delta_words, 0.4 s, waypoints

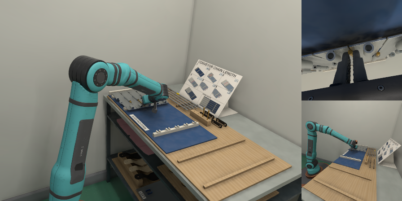R 5 654 1426, -39 64 66, -86 0 -50, 7. Camera 705, 3 40 91, 100 -7 0

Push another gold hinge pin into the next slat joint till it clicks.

R left 17 down 1 away 30 close 7
